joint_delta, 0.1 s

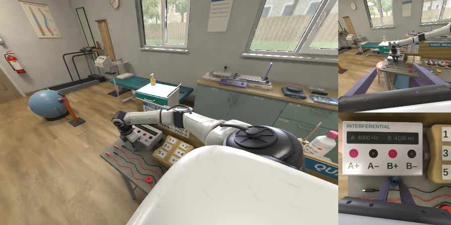R joints 60 41 -69 70 -119 88 125, 535 -360 16, -3 -17 -99, -99 15 0, 30. L joints 18 28 0 132 -95 81 -19, 403 69 322, 30 -89 -35, -94 -34 6, 128. Torso joints 389. Base. Head -58 34. Camera 117 -75 597, 44 -70 -56, -85 -53 0

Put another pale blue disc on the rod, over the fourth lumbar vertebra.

R509507504514505516503494 B500500500 E500500
